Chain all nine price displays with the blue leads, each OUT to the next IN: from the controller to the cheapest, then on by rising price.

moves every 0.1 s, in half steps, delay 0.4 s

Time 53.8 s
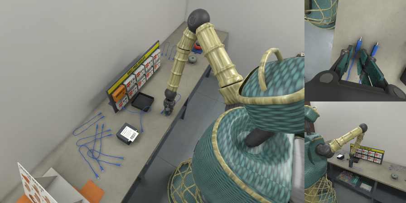C554 R526772420497600495419501558023e559602454

R500504500500500500490
R500504500499500501490
R500502500499500501488
hold
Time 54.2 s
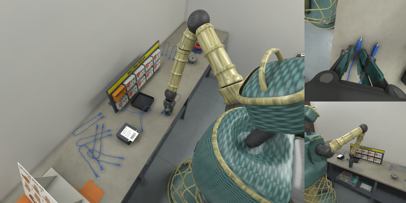C554 R526772420497600495419500558023e560603454

hold
hold
hold
R500486500
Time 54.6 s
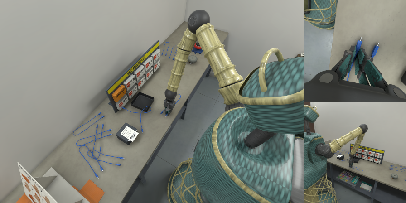C554 R526772420497600495419500558011e560604455

R500466500500502500500
R500430503500504500500
R504398507501506499500e524392436
R506380519501510499500e579394454
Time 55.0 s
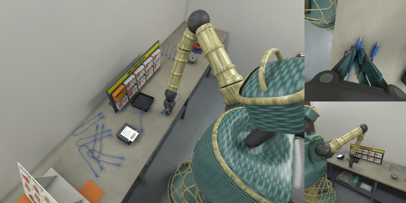C554 R526772420497600495419500558011e560604455

R512376529501512499500e638420484
R518380538499514499500
R520384541499516499500
R519384542499516499500e627446463
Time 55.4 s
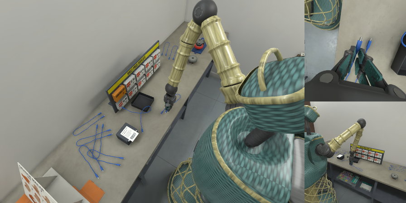C554 R526755422496600496421500561011e563588446

R518378548500518497500e600434438
R514392543501516499500e587450447
R511428530500512500500e563474468
R510460523499508499500e539490484
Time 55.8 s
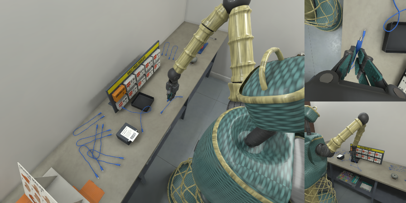C554 R530730430495600496428500569011e595575444

R506468519500506497500e530494489
R503466513501506499500e528494489
R505466512500506500500e524490484
R506466513500506500500e506478471
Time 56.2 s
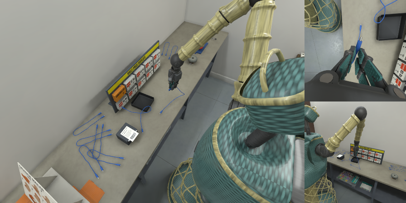C554 R533711438495600496435500576011e614565434

R506468513499506499500e467446436
R505464514500506500500e428422401
R503456516501508499500e415422386
R503450516501508499500e419436387
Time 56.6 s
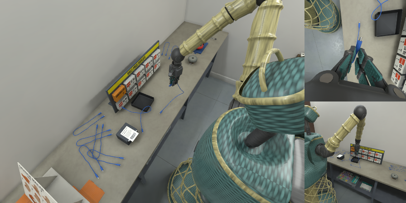C554 R534704442495600496438500579011e621563431

R507452517501508499500e428450398
R508454525500508500500e439462413
R508448527500510500500e443470414
R512426532500516500500e435472400
